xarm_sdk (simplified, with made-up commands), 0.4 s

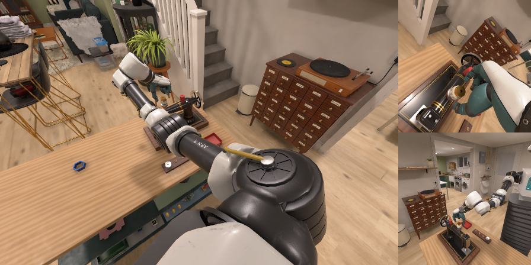R 603 -429 271, 0 0 -100, -2 -100 0, 35, tips 15 12 124, 15 81 125, 6 44 74, -10 40 66, -21 39 60. Base. Head -49 49. Camera 45 -63 731, 43 -50 -76, -76 -65 0
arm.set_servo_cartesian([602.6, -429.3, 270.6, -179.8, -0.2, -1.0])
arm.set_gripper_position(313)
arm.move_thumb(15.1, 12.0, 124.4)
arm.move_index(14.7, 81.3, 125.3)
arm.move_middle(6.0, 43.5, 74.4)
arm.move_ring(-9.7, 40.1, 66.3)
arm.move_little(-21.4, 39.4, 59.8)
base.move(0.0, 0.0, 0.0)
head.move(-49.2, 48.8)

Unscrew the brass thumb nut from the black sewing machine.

arm.set_servo_cartesian([603.2, -428.3, 263.6, -179.8, -0.2, -1.0])
arm.set_gripper_position(74)
arm.move_thumb(15.1, 30.5, 124.4)
arm.move_index(15.3, 61.5, 125.3)
arm.move_middle(6.5, 43.5, 74.4)
arm.move_ring(-9.8, 40.2, 66.0)
arm.move_little(-21.5, 39.6, 59.9)
base.move(0.1, 0.0, 0.0)
